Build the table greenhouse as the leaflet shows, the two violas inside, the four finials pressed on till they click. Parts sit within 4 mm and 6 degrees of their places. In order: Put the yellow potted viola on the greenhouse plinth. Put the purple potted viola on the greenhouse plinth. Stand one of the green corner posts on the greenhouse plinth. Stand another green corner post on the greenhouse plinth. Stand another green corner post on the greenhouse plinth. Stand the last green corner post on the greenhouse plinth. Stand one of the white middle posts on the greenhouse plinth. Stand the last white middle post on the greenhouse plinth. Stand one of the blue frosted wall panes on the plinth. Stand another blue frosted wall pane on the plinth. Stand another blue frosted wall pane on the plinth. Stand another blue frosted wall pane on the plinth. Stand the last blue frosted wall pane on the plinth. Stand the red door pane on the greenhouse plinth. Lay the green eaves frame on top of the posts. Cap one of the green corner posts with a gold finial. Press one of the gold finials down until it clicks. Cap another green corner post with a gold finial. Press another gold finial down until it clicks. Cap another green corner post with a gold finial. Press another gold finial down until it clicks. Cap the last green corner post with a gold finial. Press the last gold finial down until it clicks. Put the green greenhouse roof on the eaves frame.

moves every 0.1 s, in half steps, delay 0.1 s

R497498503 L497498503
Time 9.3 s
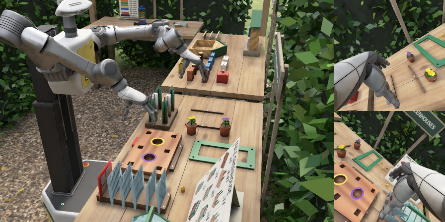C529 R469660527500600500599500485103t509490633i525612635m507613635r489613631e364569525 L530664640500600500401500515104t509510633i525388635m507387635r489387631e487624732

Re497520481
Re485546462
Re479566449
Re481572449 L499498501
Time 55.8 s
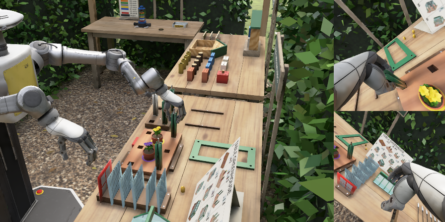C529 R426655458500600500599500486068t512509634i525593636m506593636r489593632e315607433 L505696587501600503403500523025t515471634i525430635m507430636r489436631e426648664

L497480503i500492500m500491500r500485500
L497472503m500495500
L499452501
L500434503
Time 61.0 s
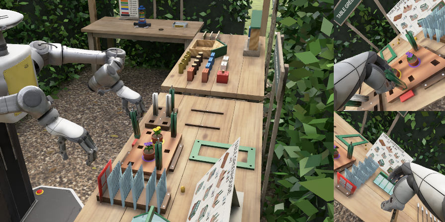C529 R426655457500600500599500486068t512509634i525593636m506593636r489593632e315608433 L456685569511599506404509527019t516468634i525433636m507432636r489438631e427648662

L463502388506500489500t500484495e514500369
L468502386508500488500t500484495
L473504387506500486500t500487496i499507497m499506498
L476508393506502486500t500485496i498508497m499507498
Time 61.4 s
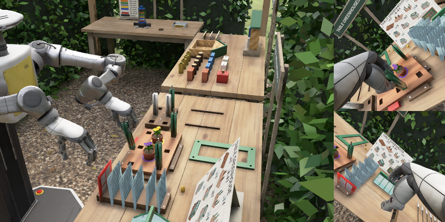C529 R426655457500600500599500486068t512509634i525593636m506593636r489593632e315608433 L451686545519597512405515527019t516468634i525433635m507432636r489438631e429648635

L480510403506502486500t500484495e482498390
L485510433503500489500t500484495i499509497e484492420
L491506460502500493500t500484495m500507497e488498454
L497504484t500484495e494502478
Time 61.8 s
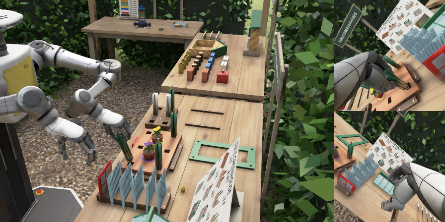C529 R426655457500600500599500486068t512509634i525593636m506593636r489593632e315607433 L448688530526595516406521528019t516468634i525433635m506432636r489438631e426647619

Lt499490497i499506498m500506498
L500498503499500499500t499489497
Lt499489497m500505498
L497498503t499488497i499505499
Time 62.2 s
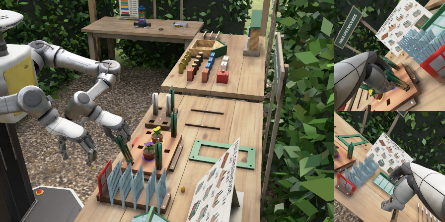C529 R426654458500600500599500486068t512509634i525593636m506593636r489593632e315608433 L448688529527595516406522528019t515469634i525433635m506433636r489438631e426647617

Lt499489497
Lt499489497
L498498504t499489497
Lt499489497
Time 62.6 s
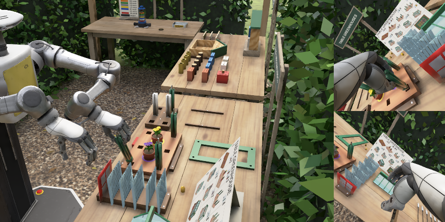C529 R426655457500600500599500486068t512509634i525593636m506593636r489593632e315608433 L448689529527595516407522528020t515468634i525433635m507433636r489438631e426647617

L498498504t499489497
Lt499489497
Lt499489497
Lt498489497
L499502501t498489497
L500508500500498497500t498489497
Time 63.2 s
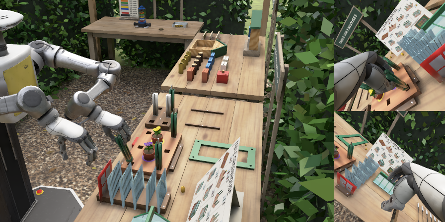C529 R426655457500600500599500486068t512509634i525593636m506593636r489593632e315608433 L448689529527595516407522528020t515468634i525433635m507433636r489438631e426647617

L500512500502496496500t498489497
L499510501t498489497
L496504501t498489497
L490502498t498489497
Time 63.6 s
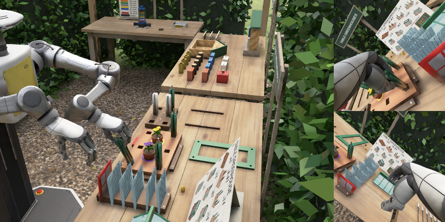C529 R426655457500600500599500486068t512509634i525593636m506593636r489593632e315608433 L449691529528594517406523527020t515468634i525433635m507433636r489438631e425648616

L492500500497500503500t498489497
L501500504494500508500t498489497
L515498511491500517500t498489497
L523500517489500521500t498489497
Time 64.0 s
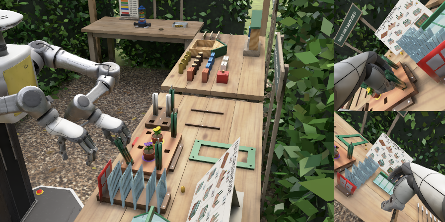C529 R426655457500600500599500486068t512509634i525593636m506593636r489593632e315608433 L449692529523596514405519526020t515469634i525433635m507433636r489438631e425650618

L530504521486500523500t498489497
L533508522485500525500t498489497
L529510520486500523500t498488497i499506498
L522514515491500517500t498488497
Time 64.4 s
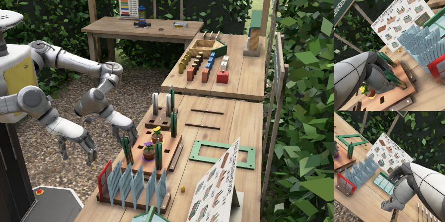C529 R426654458500600500599500486068t512509634i525593636m506593636r489593632e315608433 L454694532508600505403506525020t515468634i525433635m507433636r489438631e426652624

L512514511494500511500t498487497m500506498e501506516
L505510506t497489497i500505498m500505498
L501504504t497489497
Lt497489497
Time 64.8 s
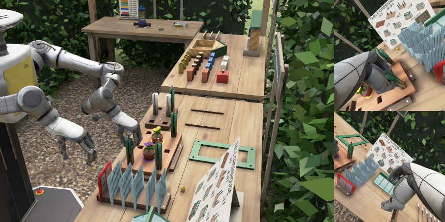C529 R426655457500600500599500486068t512509634i525593636m506593636r489593632e315607433 L456696533501600501403501525019t515468634i525433635m507433636r489438631e427654629

Lt497488497
Lt497487496i499507498m500506498
Lt498485495m499507497
Lt499492498i499504499m500503499
Lt500500501i500499500m500500501
Lt500501500m500499500r500499500
Lt500501500i500499500
L499496501i500499500m500499499r500498500
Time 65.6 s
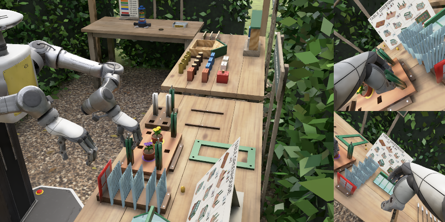C529 R426655458500600500599500486068t512509634i525593636m506593636r489593632e315607433 L456696533501600501403501524022t515470635i525432635m507431637r489438631e427654629

L499492501t500501500i500499500m500499500r500498500
L497484503t499505500i500495500m500495500r500494500
L497474503t499508500i500491500m500491500r500488500
L499454501t499507500i500491501m500491500r500488500
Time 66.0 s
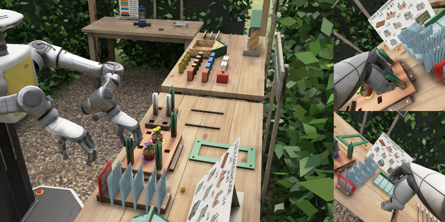C529 R426655457500600500599500486068t512509634i525593636m506593636r489593632e315607433 L456695533501600501403501524026t515471634i525430635m507429636r489435631e427653629

L499432501r500489500
L498424504i500497500
L500430508e507460499
L508450527e509466519
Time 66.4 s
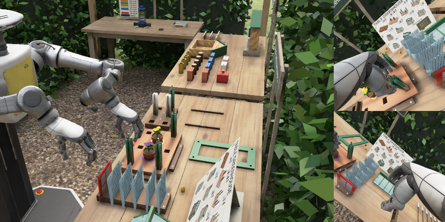C529 R426655457500600500599500486068t512509634i525593636m506593636r489593632e315607433 L456684533501600501403501525041t514478634i525421636m507421636r489421631e428647628

L521468559m500500499
L532484587
L538490605
L539494613
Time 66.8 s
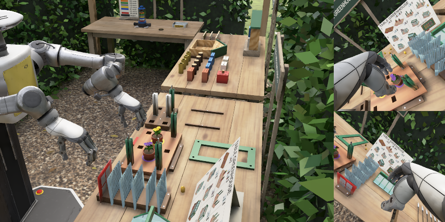C529 R426655457500600500599500486068t512509634i525593636m506593636r489593632e315608433 L461676546502600501403501524042t514478634i525420635m507421635r489420631e430644643

L541494614e493500603
L542494613e489494599
L542494613500500500500e484494598
L541496614e478496598
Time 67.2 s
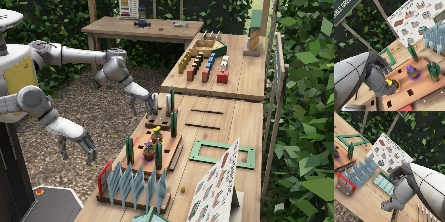C529 R426654458500600500599500486068t512509634i525593636m506593636r489593632e315607433 L468675566501600501403501525042t514479634i525420635m507421635r489420631e428643659

L542496615e474494594
L541496614e470494589
L542496613500502500500e467492583
L542498613
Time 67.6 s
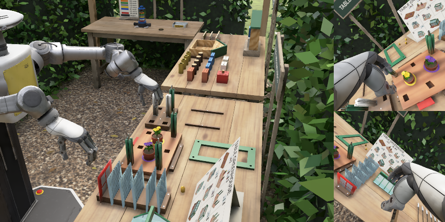C529 R426654458500600500599500486068t512509634i525593636m506593636r489593632e315607433 L477675589501600501403501525042t514479634i525420635m507421635r489420631e423642679

L542498613
L541498614
L541498614499500501500
L542498615
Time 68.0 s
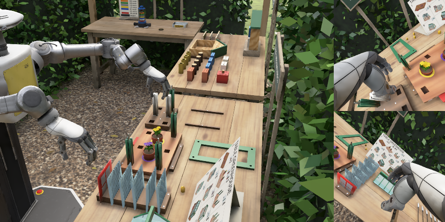C529 R426654458500600500599500486068t512509634i525593636m506593636r489593632e315607433 L485675611501600501403501526042t514479634i525420635m507421635r489420631e415640694

L541502614e466482549
Re509508498 L542502613
L542500613
L540500610
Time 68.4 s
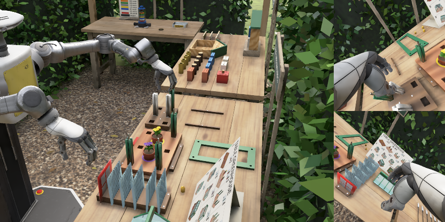C529 R426655458500600500599500486068t512509634i525593636m506593636r489593632e315608433 L494675635500600500403500526042t514479634i525420635m507421635r489420631e407637705

L536506602
L530506581
L520508555500500500500
L508506530
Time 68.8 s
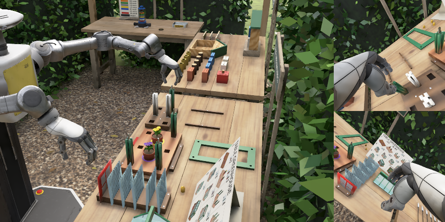C529 R426654458500600500599500486068t512509634i525593636m506593636r489593632e315608433 L502677656500600500403500526042t514479634i525420635m507421635r489420631e402635710

L502500511
hold
hold
hold
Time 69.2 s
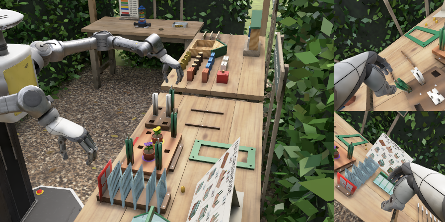C529 R426654458500600500599500486068t512509634i525593636m506593636r489593632e315608433 L503677659500600500403500526042t514479634i525420635m507421635r489420631e402635711

hold
L499498499
hold
hold
L497498500
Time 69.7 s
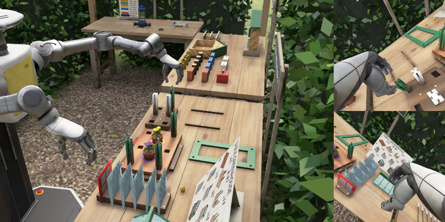C529 R426654458500600500599500486068t512509634i525593636m506593636r489593632e315608433 L503677658500600500403500526042t514478634i525420635m507421635r489420631e402635710

hold
L497500500
L499510501
L497524500
L497548500
L496566501t500498500i500502500m500501500r500502500
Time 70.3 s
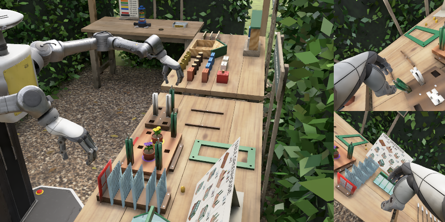C529 R426654458500600500599500486068t512509634i525593636m506593636r489593632e315608433 L503680658500600500403500526042t514478634i525420635m507421635r489420631e402638710

L497574503t501494500i500505500m500504500r500505500
L497566503r500505500
L499548501t501495500i500505500m500504500r500505500
L499530501t501496500i500505500m500504500r500505500
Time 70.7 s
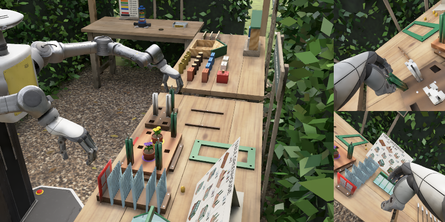C529 R426654458500600500599500486068t512509634i525593636m506593636r489593632e315608433 L503693658500600500403500526034t515474634i525424635m507424635r489424631e401644710

Lt501496500i500505500m500504500r500505500
L497504500t501496500i500505500m500504500r500505500
Lt501496500i500505500m500504500r500505500
Lt501496500i500505500m500504500r500505500
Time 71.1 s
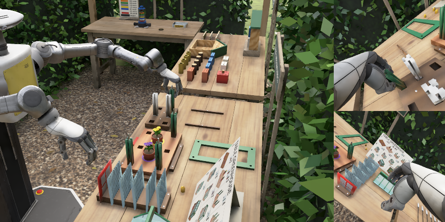C529 R426654458500600500599500486068t512509634i525593636m506593636r489593632e315608433 L503698658500600500403500526024t515469634i525430635m507428635r489430631e401646710

Lt500501500i499500500m500505500r500505500
Lt500496499i499502499m499500500
Lt501489497i499506498m500501499
Lt502482495i499509498m500502499
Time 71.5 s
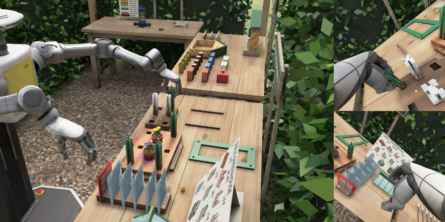C529 R426654458500600500599500486068t512509634i525593636m506593636r489593632e315608433 L503698658500600500403500526021t515469634i525432635m506431635r489437632e401646710

L497496500t502482495i499510497m500504498
L497484500t501483495i499511497m500505498
L499468501t501484495i499512496m500506498
L499446501t501484495
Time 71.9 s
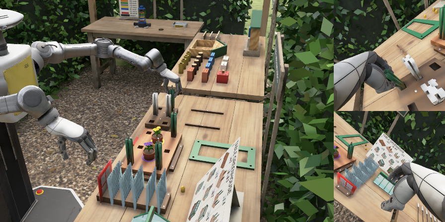C529 R426654458500600500599500486068t512509634i525593636m506593636r489593632e315608433 L503696658500600500403500526019t516466634i525432636m507431635r489437631e401645710

L502430493t501484495
L515432463t501484495
L526446428t501484495
L532466401501502499500t501483495e560494430
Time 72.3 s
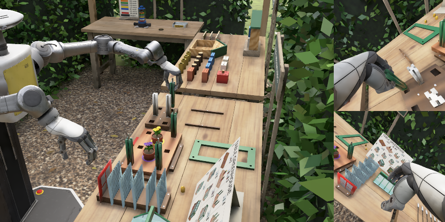C529 R425654458500600500599500486068t512509634i525593636m506593636r489593632e315608433 L504685656500600500403500526019t516467634i526433636m507431635r489437631e403641709

Re507504499 L533480390503502497500t501483495
L523490385503500494500t501483495
L509492384503500492500t501483495
L483500386505500490500t501483495
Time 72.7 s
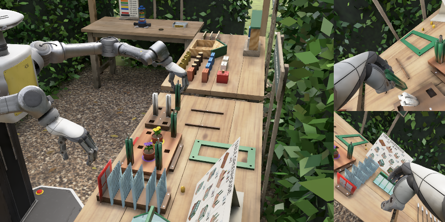C529 R426655458500600500599500486068t512509634i525593636m506593636r489593632e315607433 L512680631502600502404502527019t516467634i526433636m507431635r489437631e417641691

L463502390505500490500t501483495
L440508401505500488500t501483495
L421510415506500486500t502483495
L403512431508500488500t502483495
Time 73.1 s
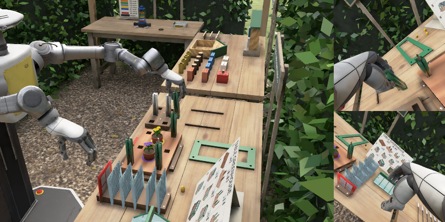C529 R426655457500600500599500486068t512509634i525593636m506593636r489593632e315607433 L504681609510599506404508527019t516467634i526433636m507431635r489437631e420646684

L397512442508500488500t502483495e499522493
L391516450508502488500t502483495e497526494
L389518457508500488500t502483495e499528490
L393520465506500489500t502483495e499530487
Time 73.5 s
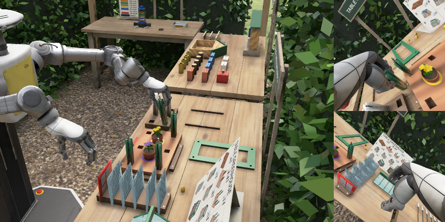C529 R426654458500600500599500486068t512509634i525593636m506593636r489593632e315607433 L486684598519598510405515527019t516467634i526433636m507431635r489437631e419650683

L404518471508500490500t502483495
L430516482506500495500t502483495
L457514491504500496500t502484495
L479510497t502484495
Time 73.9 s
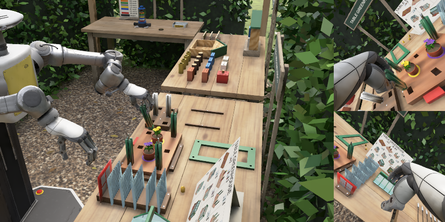C529 R426654457500600500599500486068t512509634i525593636m506593636r489593632e315608433 L468687592526595515406522528019t516467634i526433635m507431635r489437631e419655680

Lt502483495
Lt502483495
Lt502483495
Lt502484495
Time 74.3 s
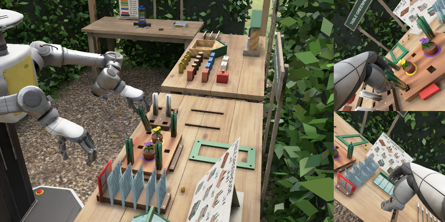C529 R426655458500600500599500486068t512509634i525593636m506593636r489593632e315608433 L465689591527595516407522528019t516467634i526433635m507431635r489437631e419657679

hold
hold
L500498506
hold
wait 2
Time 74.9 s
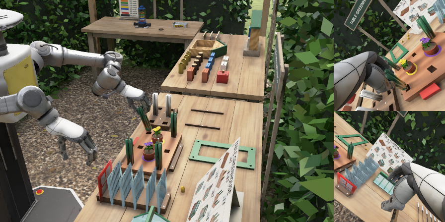C529 R426655458500600500599500486068t512509634i525593636m506593636r489593632e315608433 L466689592527595516407522528019t516467634i526433635m507431635r489437631e419657680

L499506501499494499500
L499514501496488496500
L497516500496490496500
L496510501
L492504500
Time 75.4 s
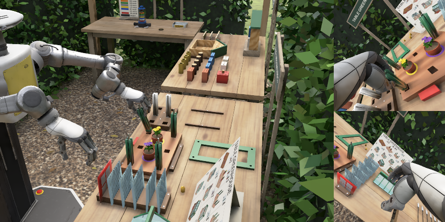C529 R426655457500600500599500486068t512509634i525593636m506593636r489593632e315608433 L466691591528595515406524523019t516467634i526433635m507431635r489437631e419660678

L490502498
L496500501497500506500
L507500507494500514500
L519500515490500519500
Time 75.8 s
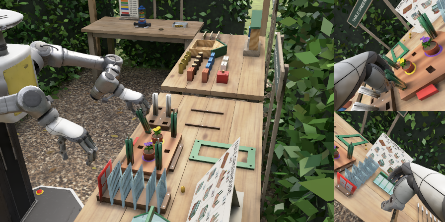C529 R426655457500600500599500486068t512509634i525593636m506593636r489593632e315608433 L465692591526596514405522522019t516467634i526433635m507431635r489437631e418660679

L527502518488500522500e496484522
L532506520485500525500
L532508520485500525500
L525512518488500519500
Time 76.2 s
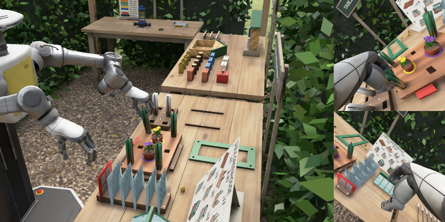C529 R426655458500600500599500486068t512509634i525593636m506593636r489593632e315608433 L470693594510599505403508521019t516467634i526433635m507431635r489437631e417658683

L518514514492500512500
L508512509495500507500
L503506503
L499502501
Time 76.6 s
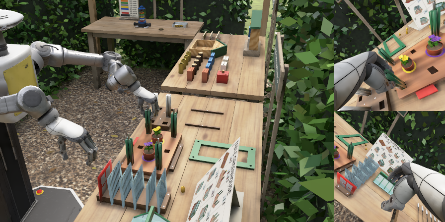C529 R426655458500600500599500486068t512509634i525593636m506593636r489593632e315608433 L473696596501600500402501521019t516467634i526433635m507431635r489437631e416658685

hold
hold
L498502504500498500500t501492498i499506499m500503499
Lt500501500i500501500m500501500
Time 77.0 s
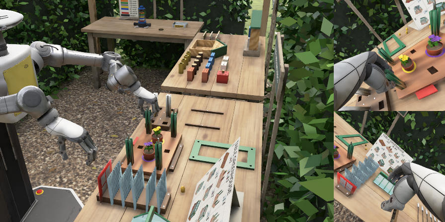C529 R426655457500600500599500486068t512509634i525593636m506593636r489593632e315608433 L473696596501600500402501520019t516467634i526433636m507431635r489437631e416658685

Li500499500m500499500r500499500
L499500501
L499496501t500500499i500499500m500498500r500498500
L499490501t500501500i500499500r500498500
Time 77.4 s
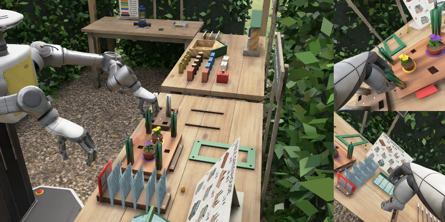C529 R426655458500600500599500486068t512509634i525593636m506593636r489593632e315608433 L473697596501600500402501520022t515469634i526431636m507430635r489436631e416658685

L497478503t499504500i500494500m500495500r500494500
L497466503t499508500i499491500m500492500r500488500
L499444501t499508500i499491500m500492500r500487500
L500428503m499496500r500490500
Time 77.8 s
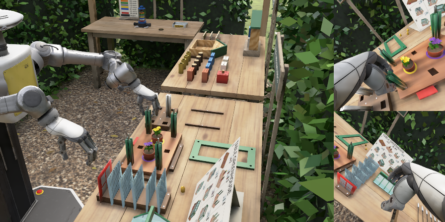C529 R426654458500600500599500486068t512509634i525593636m506593636r489593632e315608433 L473692596501600500402501520035t514474634i525424636m507423635r489427632e417657685

L501424510
L501434526e502458514
L507456558500502500500e484466544
L514480593500504500500e465476569
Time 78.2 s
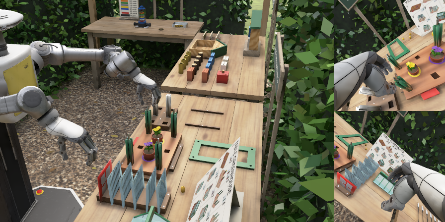C529 R426655457500600500599500486068t512509634i525593636m506593636r489593632e315608433 L473678599501600500402501520041t514478634i525421636m506421635r489420632e418649686

L517498614e452484581
L516502620499504501500e445484582
L515506618e442484576
L515510616501504501500e441480572
